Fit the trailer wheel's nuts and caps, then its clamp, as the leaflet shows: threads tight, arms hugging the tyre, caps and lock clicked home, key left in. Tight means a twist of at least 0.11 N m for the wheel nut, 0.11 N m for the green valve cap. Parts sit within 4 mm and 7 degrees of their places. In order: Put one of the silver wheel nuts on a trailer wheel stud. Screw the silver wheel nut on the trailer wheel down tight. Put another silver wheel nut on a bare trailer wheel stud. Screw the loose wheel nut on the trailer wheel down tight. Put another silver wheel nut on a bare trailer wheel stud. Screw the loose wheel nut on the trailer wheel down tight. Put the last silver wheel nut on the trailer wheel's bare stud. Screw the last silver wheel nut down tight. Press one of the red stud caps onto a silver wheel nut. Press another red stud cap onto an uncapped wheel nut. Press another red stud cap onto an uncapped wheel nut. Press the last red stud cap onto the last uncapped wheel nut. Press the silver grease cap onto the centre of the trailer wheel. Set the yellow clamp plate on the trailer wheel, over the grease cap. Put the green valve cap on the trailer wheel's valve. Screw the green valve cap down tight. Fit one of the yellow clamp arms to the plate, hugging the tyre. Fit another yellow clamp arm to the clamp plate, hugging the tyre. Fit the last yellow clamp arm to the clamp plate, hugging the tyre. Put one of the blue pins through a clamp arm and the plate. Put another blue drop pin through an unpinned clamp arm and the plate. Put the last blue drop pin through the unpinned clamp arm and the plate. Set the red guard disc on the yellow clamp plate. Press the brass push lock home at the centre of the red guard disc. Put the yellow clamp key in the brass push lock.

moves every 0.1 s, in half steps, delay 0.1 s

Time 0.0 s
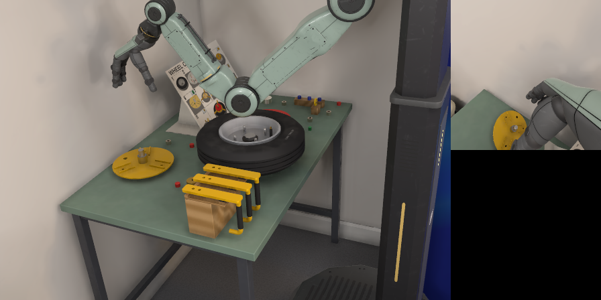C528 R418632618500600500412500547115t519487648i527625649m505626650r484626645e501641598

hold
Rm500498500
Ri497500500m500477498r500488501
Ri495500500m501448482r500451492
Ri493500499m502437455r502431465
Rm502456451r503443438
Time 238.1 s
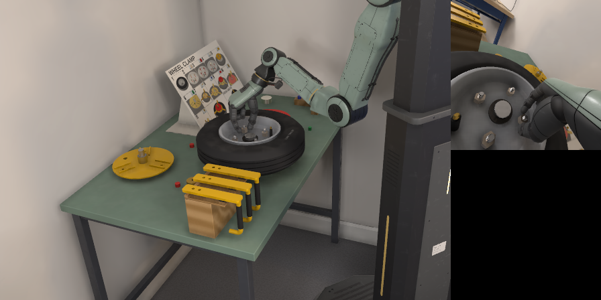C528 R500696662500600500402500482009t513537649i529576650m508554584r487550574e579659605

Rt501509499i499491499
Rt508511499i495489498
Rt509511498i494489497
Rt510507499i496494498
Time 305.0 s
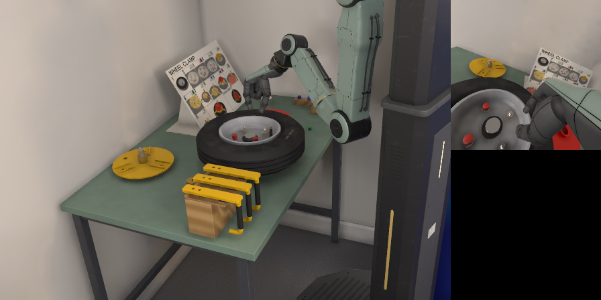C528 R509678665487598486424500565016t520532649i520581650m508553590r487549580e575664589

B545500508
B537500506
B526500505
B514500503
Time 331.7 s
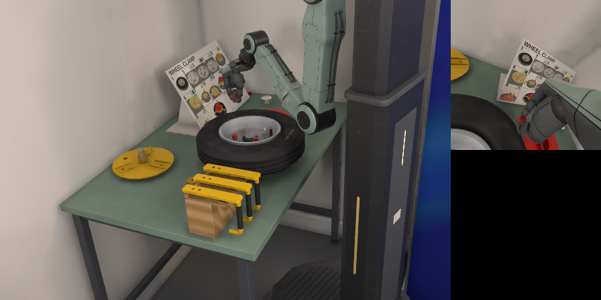C528 R493679691500600501442499581005t520538648i521570651m508554575r487552567e555664606

hold
hold
B497500501
B487500502
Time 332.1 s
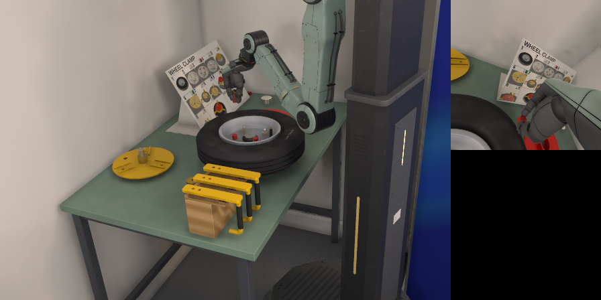C528 R493679691500600500442500581005t520538648i521570651m508554575r487552567e555664606

R502498499 B474500503
R507496495500500500500 B462500505
B454500506
R503496497 B450500507
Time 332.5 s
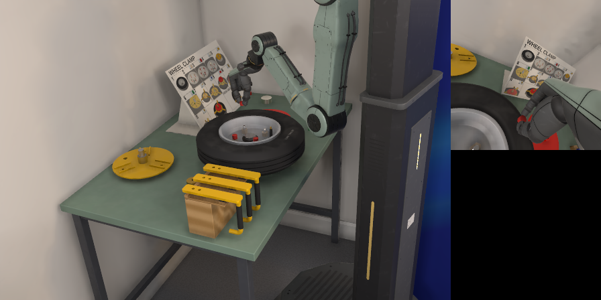C528 R502679682500600500441500581005t520538648i521570651m508554575r487552567e563664600

B450500507
B453500507
B461500506
B472500504
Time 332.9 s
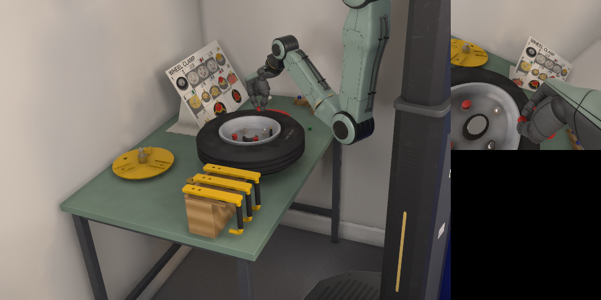C528 R516679666500600500439500579005t520538648i521570651m508554575r487552567e579664586

B485500502
hold
hold
hold
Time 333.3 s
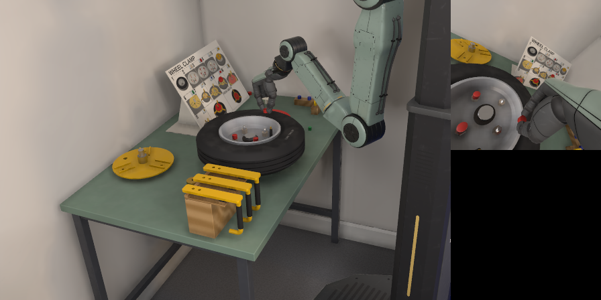C528 R520679662500600500439500579005t520538648i521570651m508554575r487552567e585664580

hold
R502500495
R501510487500496500500
R500522474500492500500
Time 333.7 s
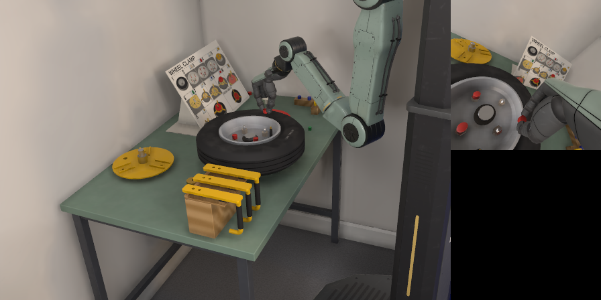C528 R520680661500600500438500578005t520538648i521570651m508554575r487552567e585664579

R500528465500490500500
R502526464500492500500
R503526472500494500500
R503526486500496500500
